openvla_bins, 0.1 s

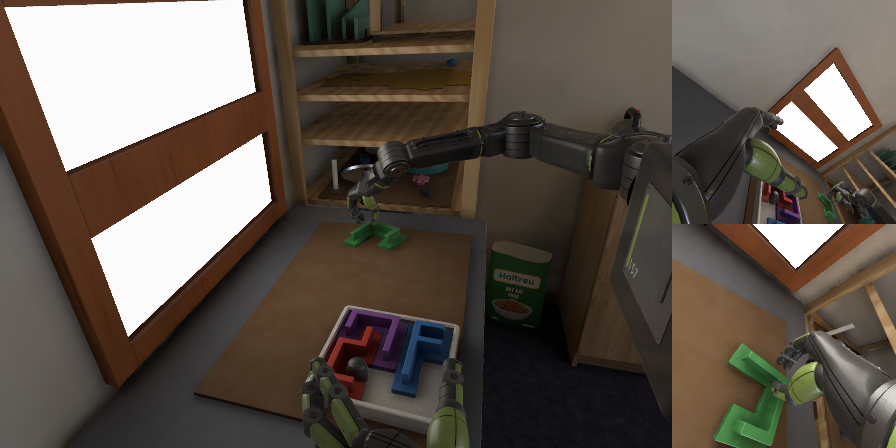R 81 -11 1131, 19 80 57, -74 -27 61, 26, tips 15 26 124, 23 68 125, 7 67 125, -10 40 66, -22 39 60. L 43 129 369, -6 -42 91, 100 -1 6, 96, tips 15 12 123, 21 -106 124, 4 -106 125, -13 -107 122, -28 -104 102. Base. Camera 570, -6 -89 -46

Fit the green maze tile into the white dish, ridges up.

128 131 130 128 128 128 71 128 128 128 128 128 128 128 128 128 128 128 128 128 128 128 128 128 128 128 128 128 255 128 128 128 128 128 128 128 128 128 128 128 128 128 128 128 128 128 128
